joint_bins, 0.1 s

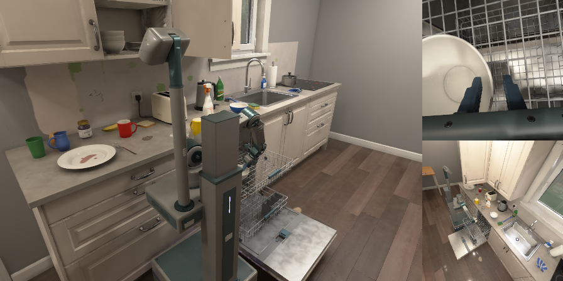R joints 100 69 20 80 6 43 -95, 176 -547 616, 38 17 -91, 3 -98 -17, 31. Torso joints 426. Base. Camera -805 620 1508, 69 -60 -40, -66 -75 -1

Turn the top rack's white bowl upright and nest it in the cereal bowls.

138 131 137 132 134 123 120 72 128 128 128 128
